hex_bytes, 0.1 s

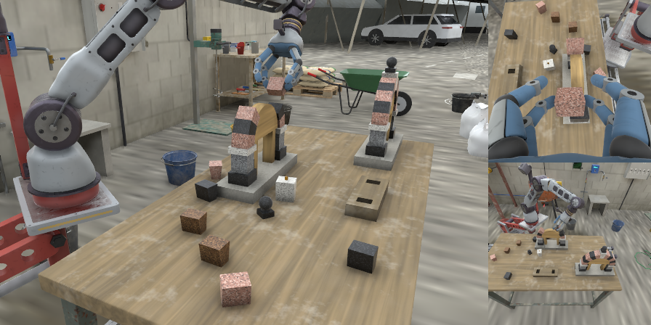R 85 159 1046, -27 80 -54, -89 1 46, 66, tips 18 -41 146, 18 41 146, -18 28 146, -18 -28 146. Base. Camera 423, 0 35 94, 100 0 0

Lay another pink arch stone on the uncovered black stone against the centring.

7B282F82280480F7D97A5800800800800800800800800800800800800800800800
